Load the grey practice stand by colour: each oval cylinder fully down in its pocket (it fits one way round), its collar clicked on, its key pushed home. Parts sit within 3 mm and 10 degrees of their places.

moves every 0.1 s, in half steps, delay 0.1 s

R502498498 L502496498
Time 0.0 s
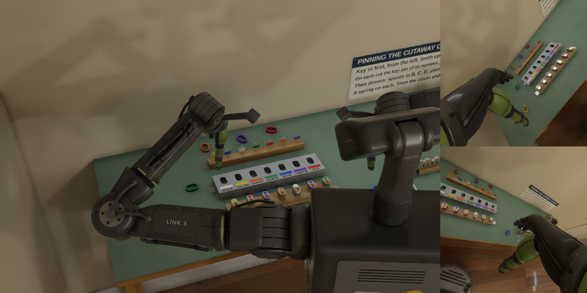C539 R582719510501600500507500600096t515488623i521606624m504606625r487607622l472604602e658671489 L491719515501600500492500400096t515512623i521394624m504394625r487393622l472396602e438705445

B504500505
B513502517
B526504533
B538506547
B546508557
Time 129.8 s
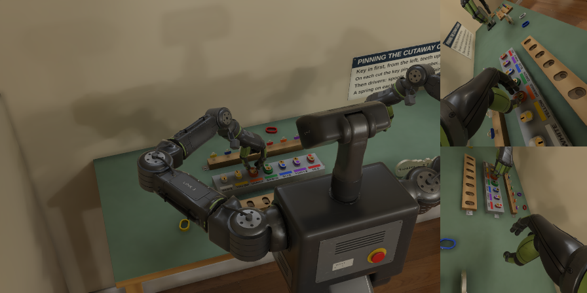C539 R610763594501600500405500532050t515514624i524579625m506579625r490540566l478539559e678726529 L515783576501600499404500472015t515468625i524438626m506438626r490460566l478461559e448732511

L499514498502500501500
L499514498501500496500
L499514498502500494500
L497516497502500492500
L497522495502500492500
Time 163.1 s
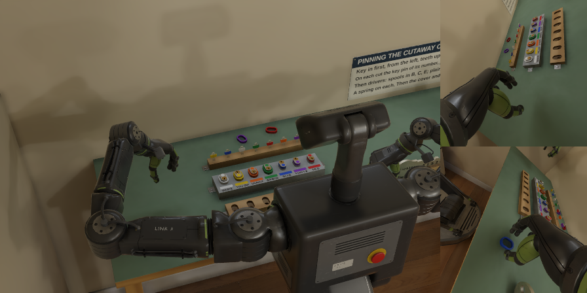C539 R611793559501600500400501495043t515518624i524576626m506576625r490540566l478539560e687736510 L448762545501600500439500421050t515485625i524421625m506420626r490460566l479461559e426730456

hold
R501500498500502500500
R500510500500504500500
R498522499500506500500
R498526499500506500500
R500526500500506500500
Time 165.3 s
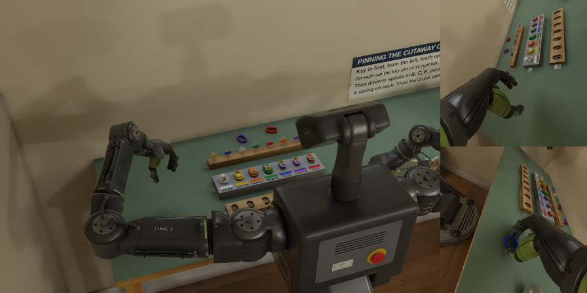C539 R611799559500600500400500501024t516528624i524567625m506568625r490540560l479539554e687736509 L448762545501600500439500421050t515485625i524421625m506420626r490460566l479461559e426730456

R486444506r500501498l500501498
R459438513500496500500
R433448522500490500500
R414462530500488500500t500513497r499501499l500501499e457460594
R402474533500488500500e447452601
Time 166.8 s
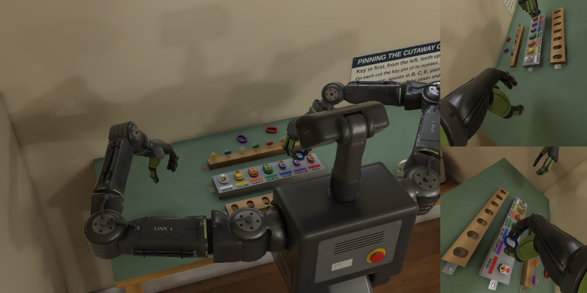C539 R546776580501600499404501473024t515528624i523567626m506567625r490543556l478542550e635717561 L448762546501600499439500421050t515485625i524421625m506420626r490460566l479461559e426730456

R465518512
R479528508
R488536505
R496536501
R500522500
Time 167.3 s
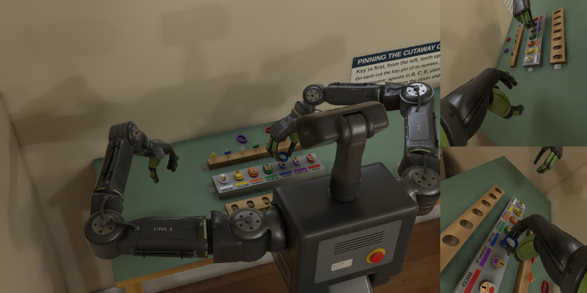C539 R537783582501600500405501470024t515528624i523567626m506567625r490543556l478542550e628723564 L448762545501600499439500421050t515485625i524421625m506420626r490460566l479461559e426730456

R502508499
hold
hold
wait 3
R504496499
hold
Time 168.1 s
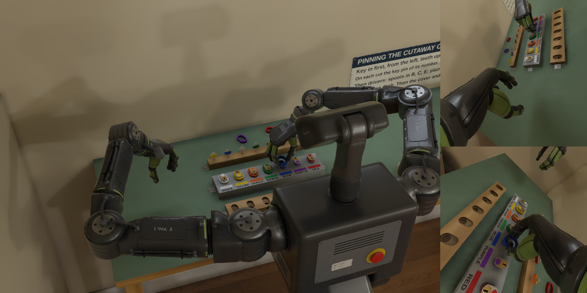C539 R537786582501600500405501470024t515528624i523567626m506567625r490543556l478542550e628723564 L448762545501600499439500421050t515485625i524421625m506420626r490460566l479461559e426730456

hold
hold
R503506497500496500500
R503512497500494500500e493502502
R501514496
R501512498
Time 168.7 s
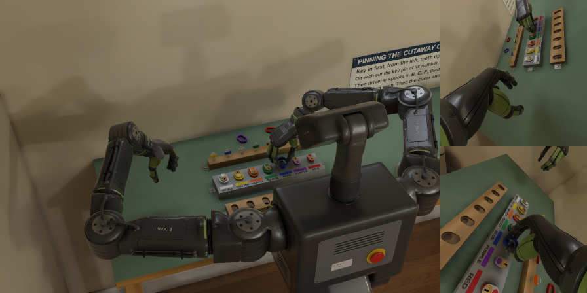C539 R538787582501600500405501468024t515528624i523567626m506567625r490543556l478542550e628724565 L448762546501600499439500421050t515485625i524421625m506420626r490460566l479461559e426730456

R502516499
R502514499
hold
R502500499
hold
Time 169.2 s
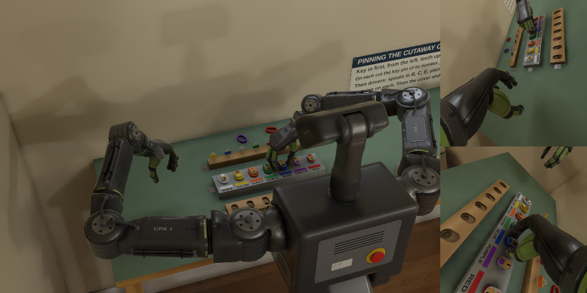C539 R538790582501600500405501468025t515527624i524567626m506568625r490543556l478542550e627725565 L448762545501600499439500421050t515485625i524421625m506420626r490460566l479461559e426730456

hold
Rt501507498i500497499m500497499
Rt500499500i500499500m500499500
Rt500498500i500502500m500502500
Rt500496500i500504500m500504500
Rt500496500i500505500m500505500
Rt500497500
Rm500504500
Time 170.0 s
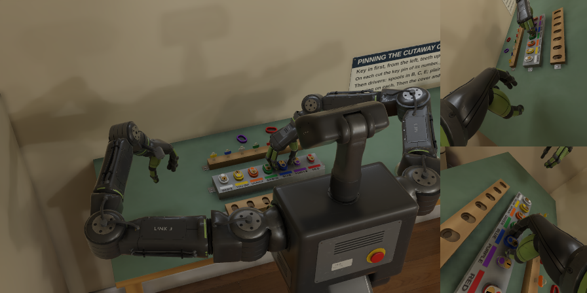C539 R538790582501600500405501468033t515523624i524572626m506570625r490543556l478542550e628725565 L448762546501600499439500421050t515485625i524421625m506420626r490460566l479461559e426730456

Rm500505500
R501490498
R499474498499502502500m500505501
R500470500499504502500t500505500i500489500r500497510l501497509
R502482501
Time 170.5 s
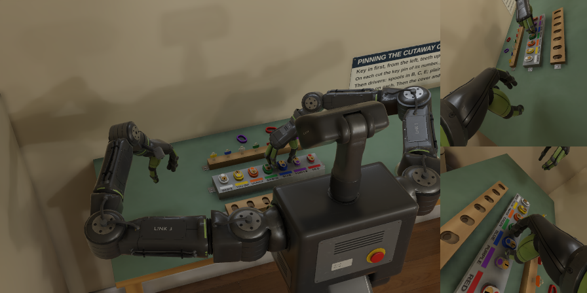C539 R537787582500600500405500469034t515523624i524571626m506575625r490542558l478541552e628724565 L448762545501600499439500421050t515485625i524421625m506420626r490460566l479461559e426730456

R502494499i500493499
Rt500503500i500497499
Rt500503500
Rt500503500
Rt500504500
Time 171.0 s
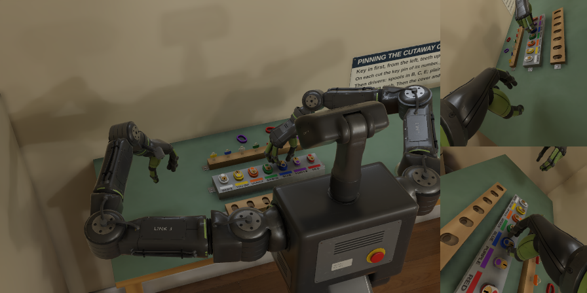C539 R537786582500600500405500469024t515529624i524562625m506575625r490540566l479539559e628723565 L448762546501600499439500421050t515485625i524421625m506420626r490460566l479461559e426730456

Ri500499500m500498500
Rm500495500
Rm500488500
Ri500501500m500497500
Rt501505499i500498500m500500499r500500499l500500499
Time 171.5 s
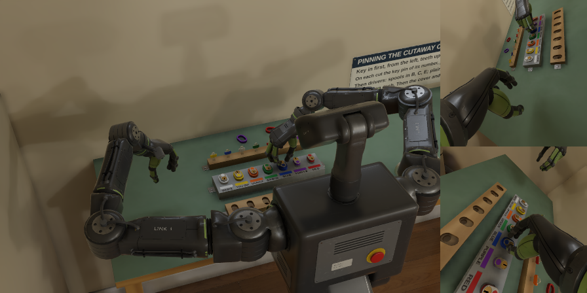C539 R537786582500600500405500469016t515532624i524561625m506566625r490540566l479539559e628723565 L448762546501600499439500421050t515485625i524421625m506420626r490460566l479461559e426730456

Rt500499500i500500501m500495500r500500501l500500501
Rt500502500i500499500m500496500r500501500l500501500
Rt500504499i499498499m500495499r500501498l500501498
Rt500499500i500500499m501500500r499500500l501500500
Ri500502500m500498500r500499501l500499501
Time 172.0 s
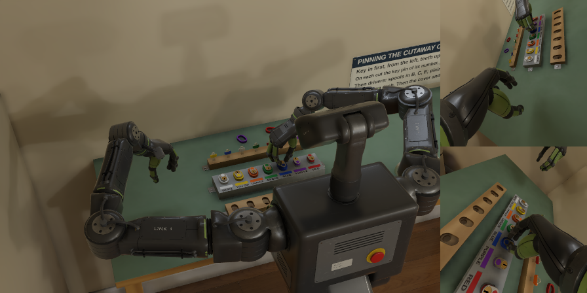C539 R537786582500600500405500469010t515536623i523559624m506563624r490541565l479540558e628723565 L448762546501600499439500421050t515485625i524421625m506420626r490460566l479461559e426730456

Rt500496501
Ri500501501
hold
hold
R502502499
R504508501
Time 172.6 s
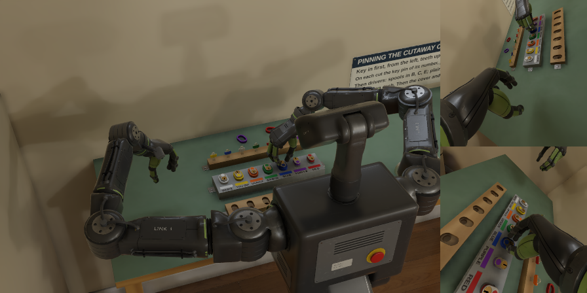C539 R537787582500600500405500469014t515532624i523562626m506562625r490540566l478539560e628724565 L448762545501600499439500421050t515485625i524421625m506420626r490460566l479461559e426730456

R504514501499500502500
R504514499499502504500
R504514499498502506500
R504518499498500506500m500500501
R504524499498500506500
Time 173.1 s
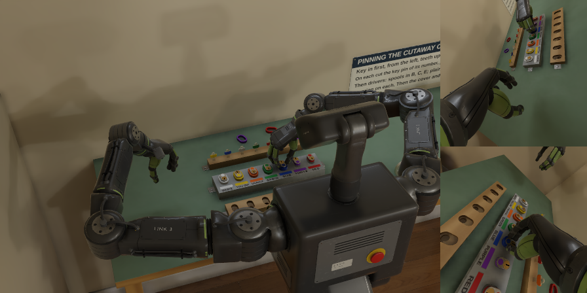C539 R537789582495600499405495470015t515531625i523561625m506561624r490540566l478539560e630727565 L448762545501600500439501421050t515485625i524421625m506420626r490460566l479461559e426730456

R506530500498500506500m501501502
R506536500496500505500t500502500
R506542500497498503500t500503500
Rm500503502
hold
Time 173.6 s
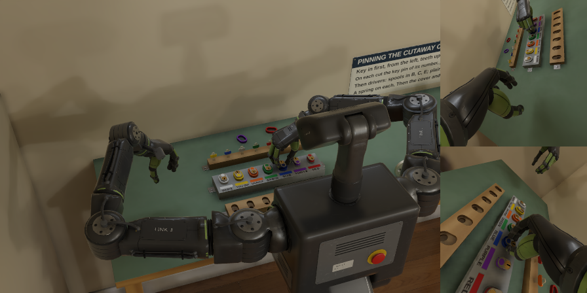C539 R537789582490599498405490470016t515530625i524562625m507561624r490540566l478539560e632730564 L449762545501600500439501421050t515485625i524421625m506420626r490460566l479461559e426730456

R504542499497500497500t500504500m500503503
Rt500505499i501500500e493510502
Le501496498
Rt500506499
Rt500507499m500503504
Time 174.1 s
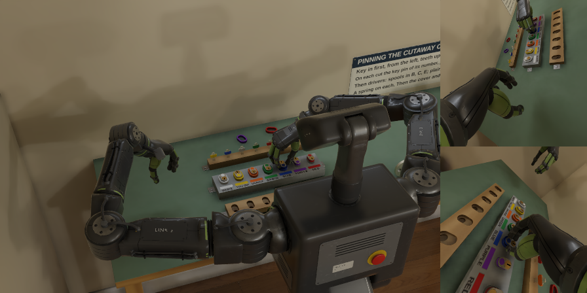C539 R537789582489599498405489470017t515529625i524562625m507561624r490540566l478539560e632729564 L448762545501600500439501421050t515485625i524421625m506420626r490460566l479461559e427730456

hold
Rt500508498m500504504
Rt500509498i499500500
R504538499t500510498
R504520499t500507499i499499500m500503503
R502504499t500505499m500501501
R501502498t500501500i500499500m500499500
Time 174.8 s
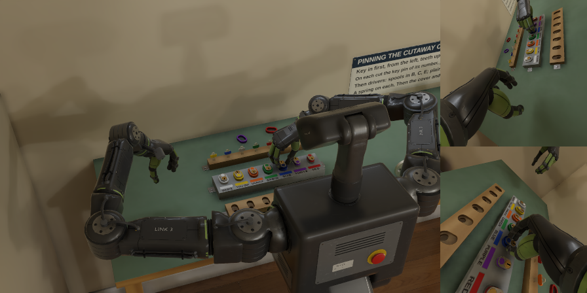C539 R538789582491600498405490470017t515531625i524563626m506562625r490540566l478539560e632728564 L448762545501600500439500421050t515485625i524421625m506420626r490460566l479461559e427730456

R501502498t500497500i500500499m500500499
R503502497t500496500i500503500m500502500
Rt500494500i500505500m500505500
Rt500491500i500509500m500510500
Rt500494500m500512501
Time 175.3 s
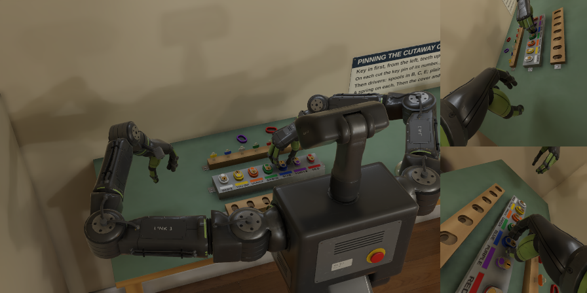C539 R538789582491600497405491470029t515523625i524568626m506566624r490540566l478539560e632728564 L448762546501600499439500421050t515485625i524421625m506420626r490460566l479461559e426730456

Rt500497500
Rt500500499i500501500m500502501
Rt500501500m500499500
R501496498501500498500m500498500
R499484498503498490500
R497474497506498481500
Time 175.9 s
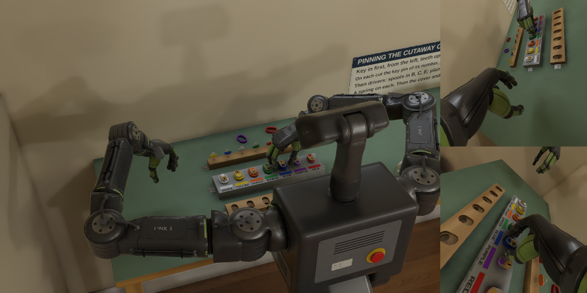C539 R538788582494600498405494470036t515521625i524572625m506573625r490540566l478539560e631727564 L448762546501600499439500421050t515485625i524421625m506420626r490460566l479461559e427730456

R496478499505500485500
hold
hold
Rt500507500i500494500m500494500
Rt500503500i500499500m500499500
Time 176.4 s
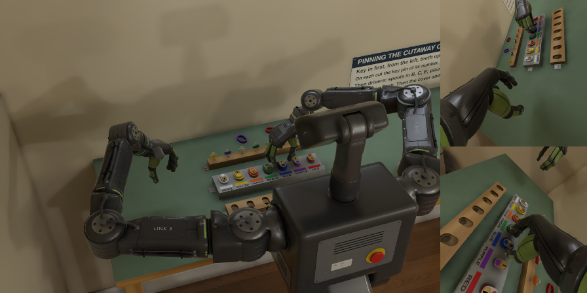C539 R537786582501600500405501470035t515522625i524572625m506572625r490540566l478539560e628723565 L448762545501600499439500421050t515485625i524421625m506420626r490460566l479461559e427730456

Rt501507498i500497499m500497499r500501498l501501498
Rt500505500i500495500m500495500r500501500l501500500
Rt500504500i500496500m500496500
Ri500496500m500496500r500500501l500500501
Rt500503500i500496500m500495500
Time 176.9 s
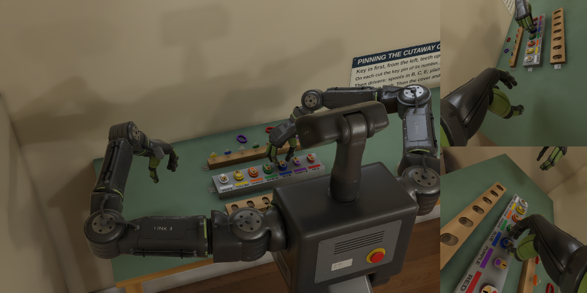C539 R537786582501600500405501470021t515530624i524565625m506566625r490541566l479539560e628723565 L448762545501600499439500421050t515485625i524421625m506420626r490460566l479461559e427730456

Rt500503499i500498500m500498500r500500499l500500499
Rt500502500i500497500m500497500r500499500l500500499
Rt500503499
Rt500498500i500501500m500501500r500500501l500500501
Rt500503499i500498499m500498499r500501499l501500500
Rt500498501i500501500m500501500r500501500l500500501
Rt500503500i500498500m500498500r500500499l500500499
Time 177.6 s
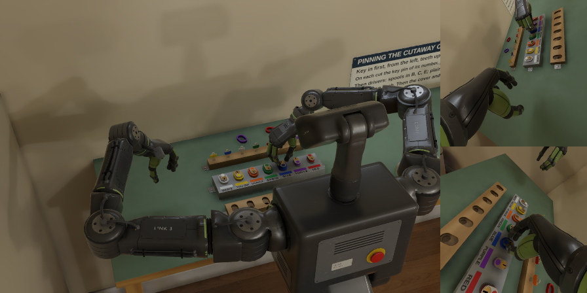C539 R537786582501600500405501470013t515533624i524561625m506561625r490541566l479539559e628723565 L448762546501600499439500421050t515485625i524421625m506420626r490460566l479461559e427730456

Rt500505499i499497500m500498500r500500497l500500497
Rm500497499
Rt500498501i500501501m500501501r500500501l500500501
Ri501502501m500502501l500500502
Ri501502500
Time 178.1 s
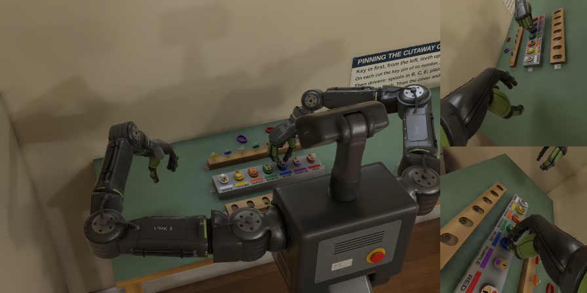C539 R537786582501600500405501470011t515534624i523560626m506561625r490540565l479539559e628723565 L448762546501600499439500421050t515485625i524421625m506420626r490460566l479461559e427730456

Rl500500501
Rt500499500
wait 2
R502504499
R504508499501502502500
R504512499501502504500
R504514499498500506500
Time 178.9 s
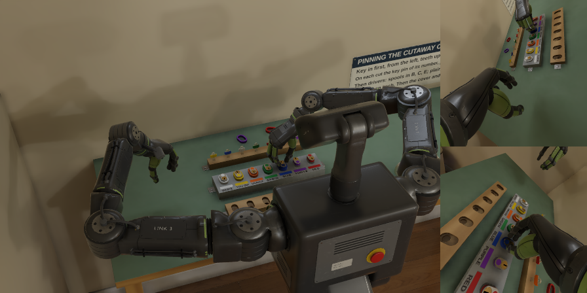C539 R537787582500600500405500470013t515533625i524561625m506561625r490540566l478539559e629724565 L448762546501600499439500421050t515485625i524421625m506420626r490460566l479461559e427730456

R504516499498500506500
R504518499498500506500
R504524499498500506500
R504530499498500506500t500503499m500500501
R506536500496500505500i499500500
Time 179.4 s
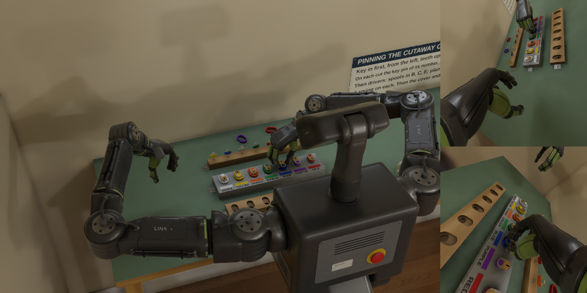C539 R537789582494600499405494470016t515530625i524561625m506561624r490540566l478539559e631728564 L448762545501600500439501421050t515485625i524421625m506420626r490460566l479461559e427730456

R506542500495500503500t500504499
R506542500496500501500t501507498i499498499m500499500
R504542499t502517496i499492498m499494499r500500498l501501498
Rt503527490i498486495m499489496r500500497
Rt506539481i497480492m499482492l501500497
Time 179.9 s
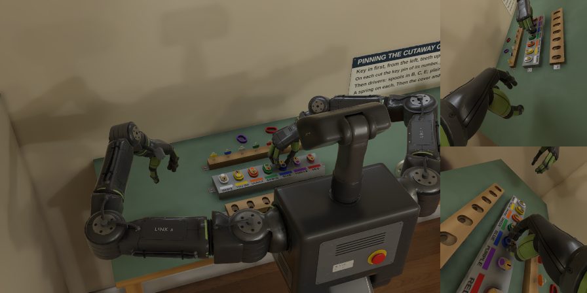C539 R537789582490599499405490471013t514533623i523561625m506561624r490540565l479539558e632730564 L449762545501600500439501421050t515485625i524421625m506420626r490460566l479461559e427730456

R502540499t504532486i498484494m499486494r500500498l500500498
R502522499t501513496i499494498m500495498r500500501l500500501e493502502
R502500499t500498500i500501500m499502500e496490501
R497468503500498492500t500496500i500504500m500504500e487470500
R491436510504500487500t500494500i500506500m500506500
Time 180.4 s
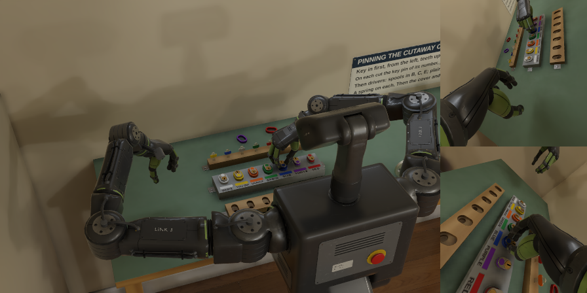C539 R537789582492600497405492470014t515532623i524562625m506561624r490540564l479540558e631726564 L448762545501600499439500421050t515485625i524421625m506420626r490460566l479461559e426730456

R481434521504516487500t500484500i500517500m500516501r500500501l500500501
R472452537503536490500t500482501i500518500m500518501
R461476561501554496500m500514501r500500501e454460501
R449488579500566500500i500506500r500500501e439462500
R444496588500572500500t500497500e423464498
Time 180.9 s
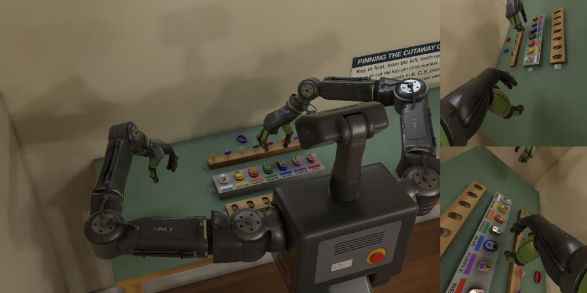C539 R529777594501600500400501501053t515513624i524581625m506581625r490540565l479540559e619714564 L448762545501600500439501421050t515485625i524421625m506420626r490460566l479461559e427730456

R442498589502572501500
R441498591502572501500
R442498589502572501500e396512492
R452500577504570499500e404530492
R460506563504566499500e409540489
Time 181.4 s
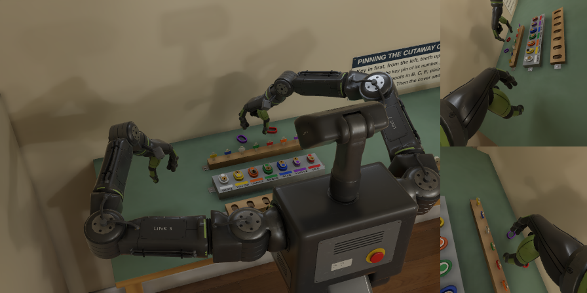C539 R513777618501600499422501562056t515511624i524582625m506582625r490540566l479540559e593714563 L448762545501600499439500421050t515485625i524421625m506420626r490460566l479461559e427730456

R471516548502546501500e426550488
R479530533502522501500e445560490
R492544520502508501500e461556497
R497550510e477552499
R501550504e487548500
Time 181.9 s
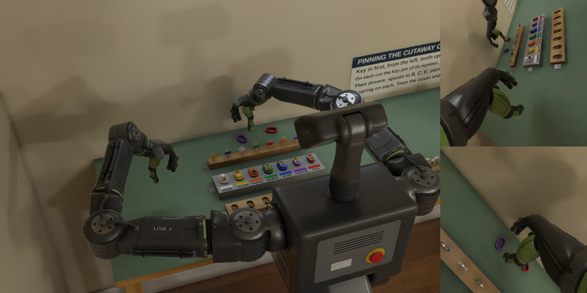C539 R506784628501600500442500582056t515511624i524582625m506582625r490540566l479540559e581728561 L448762545501600499439500421050t515485625i524421625m506420626r490460566l479461559e427730456

R502546501e492540498
R502528499e494528500
R501508496
hold
hold
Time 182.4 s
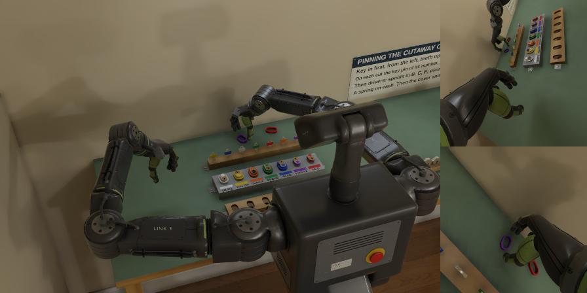C539 R506792628500600501442500582056t515511624i524582625m506582625r490540566l479540559e580733561 L448762545501600499439500421050t515485625i524421625m506420626r490460566l479461559e427730455

R501510498500502500500
R498522499
R497528497500502500500e483532493
R499524498e487530494
R502514499
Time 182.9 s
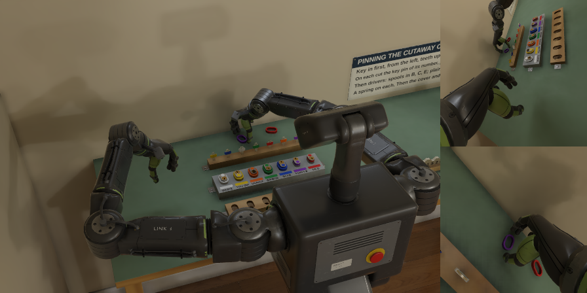C539 R505797628500600500443500582056t515511624i524582625m506582625r490540566l479540559e578738560 L448762546501600499439500421050t515485625i524421625m506420626r490460566l479461559e427730456

R504502499500500500500
R505500497
Rt500507500i500494500m500495500
Rt500513500i500488500m500488500
Ri500488500
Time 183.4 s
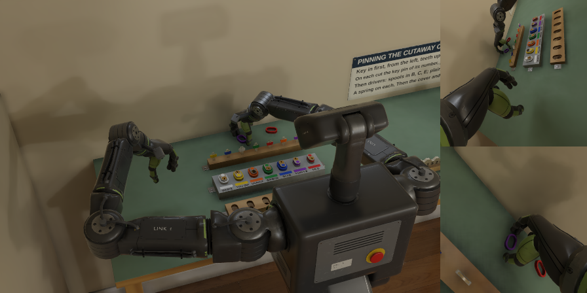C539 R505798629500600501443500582050t515514624i524580625m506580625r490540566l479540559e578739560 L448762545501600499439500421050t515485625i524421625m506420626r490460566l479461559e427730456

Rt500501500i500499500m500499500
Rt501505499i499499500m500500499r500500499
Rt501511498i499497499m500497499r500500497l500500498
Rt501514497i499494499m500494498
Rt501511498r500500497l501500497
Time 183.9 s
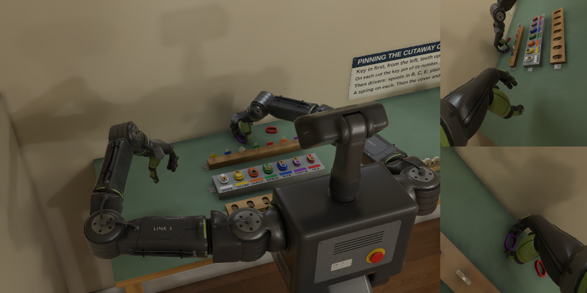C539 R505798629500600500443500582036t515522624i524573625m506573625r490540564l479540558e578739560 L448762545501600499439500421050t515485625i524421625m506420626r490460566l479461559e427730456

Rt501512498i499492499m500493499r500500497
Rl501501498
Rr500500497l500500498
R503496497l500500498
R503472497r500500497l500500498
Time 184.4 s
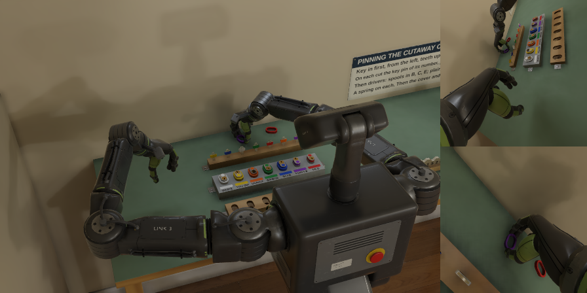C539 R505798629500600501443500582035t515522624i524573625m506572625r491540560l479540554e578739560 L448762545501600499439500421050t515485625i524421625m506420626r490460566l479461559e427730456

R506442495e515482507
R517422484t500513497r499501498l500501498e546470520
R533426468500504500500
R549440454499510502500
R562470441500514500500r500501499l500501499
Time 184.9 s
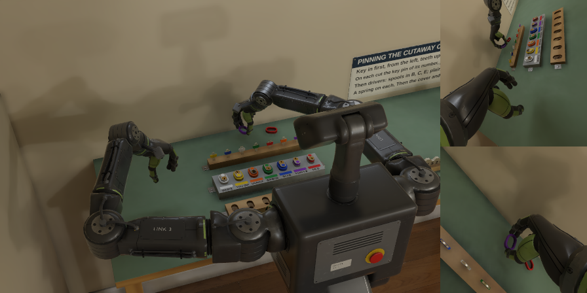C539 R509783624500600501445499584035t514522624i524572625m506572625r490541557l478541552e593729565 L448762546501600500439501421050t515485625i524421625m506420626r490460566l479461559e427730456

R571480432500514500500
R577484425498514499500
R579486424498514499500r500502499e584468498
R580486422498516499500
R580486422498516499500
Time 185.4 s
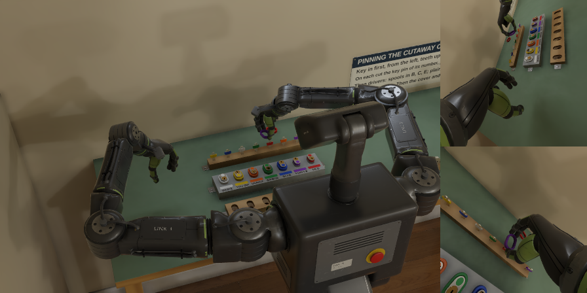C539 R529778606500600502457499590035t514522624i524572625m506572625r490543556l478542551e618721566 L448762545501600499439500421050t515485625i524421625m506420626r490460566l479461559e427730456

R578488423498514499500
R568492435498514499500
R553504449496512499500
R538518463496508499500e525500493
R526530475
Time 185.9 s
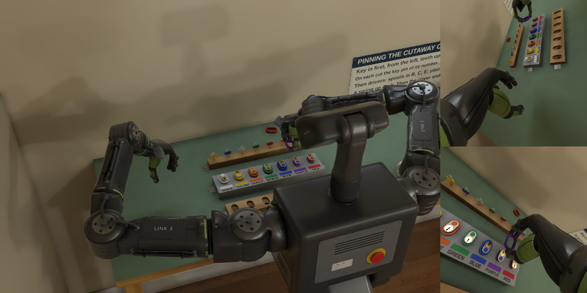C539 R546777589500600501469499595035t514522624i524572625m506572625r490543556l478542551e633719563 L448762545501600500439500421050t515485625i524421625m506420626r490460566l479461559e427730456

R515536486
R509540492
R506530495
hold
hold
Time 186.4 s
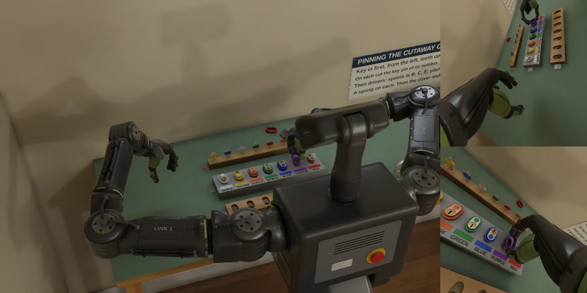C539 R549786586500600500470500595035t514522624i524572625m506572625r490543556l478542551e634723563 L448762546501600499439500421050t515485625i524421625m506420626r490460566l479461559e427730456

hold
R501504498501502496500
R501512498504504495500
R501516496
R501514496
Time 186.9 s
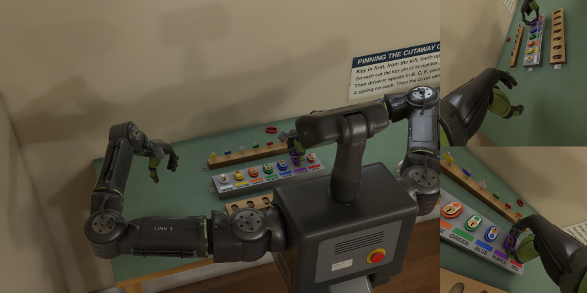C539 R549788586503600502471499596035t514522624i524572625m506572625r490543556l478542551e632724564 L448762545501600499439500421050t515485625i524421625m506420626r490460566l479461559e427730456

R502514499
R502514499
hold
Rt502513498m500493498
R502500499
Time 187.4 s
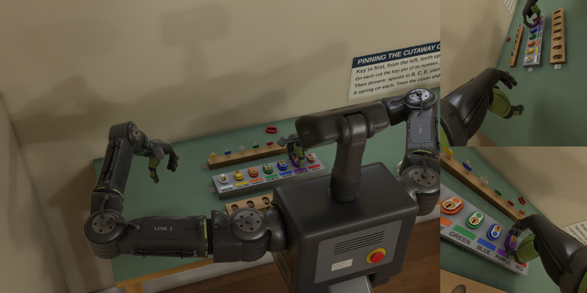C539 R549791586502600502471499596035t514522624i524572625m506572625r490543556l478542551e632726564 L448762545501600499439500421050t515485625i524421625m506420626r490460566l479461559e427730456

hold
Rt501510498i500495499m500495498
Rt500503500i500498500m500498500
Rt500499500i500501500m500501500
Rt500497500i500503500m500503500
Rt500495500i500505500m500505500
